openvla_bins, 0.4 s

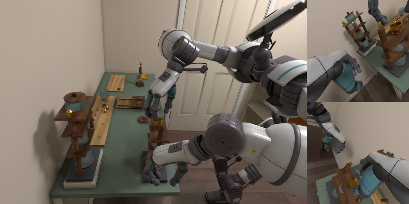R 26 40 721, -8 85 52, -76 29 -58, 46, tips 21 24 153, 34 90 155, 9 91 155. L 37 239 570, -8 87 48, 98 16 -12, 28, tips 21 -34 153, 34 -81 154, 9 -82 155. Base. Camera 679, 8 -87 -49

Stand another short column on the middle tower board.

80 89 147 125 138 135 73 128 133 128 128 124 128 128 124 128 128 128 128 128 128 128 60 128 128 128 128 128 128 128 128 128 128 128 128
